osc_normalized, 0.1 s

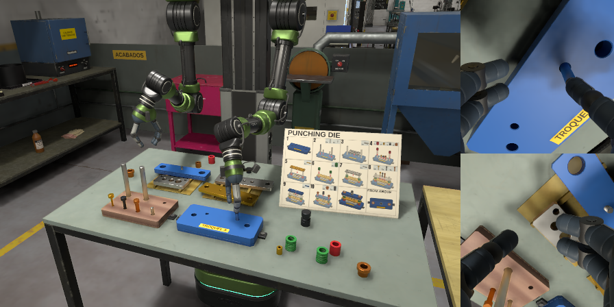R 431 -248 1053, 0 0 -100, -77 64 0, 33, tips 0 -26 146, 12 24 146, -12 24 146. L 606 159 950, 4 2 -100, 89 46 5, 49, tips 0 34 145, 12 -32 147, -12 -32 146. Base. Camera 1504 453 1540, -87 -29 -40, -31 95 -2

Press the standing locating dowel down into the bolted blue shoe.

[0.000, 0.000, 0.000, 0.000, 0.000, 0.000, 0.47, 0.000, 0.000, 0.000, 0.000, 0.000, 0.000, 0.000, 0.000, 0.000, 0.000, 0.001, -0.002, 0.000, 0.000, 0.000, 0.27, 0.000, 0.000, 0.000, 0.000, 0.000, 0.000, 0.000, 0.000, 0.000, 0.000, 0.000, 0.000]
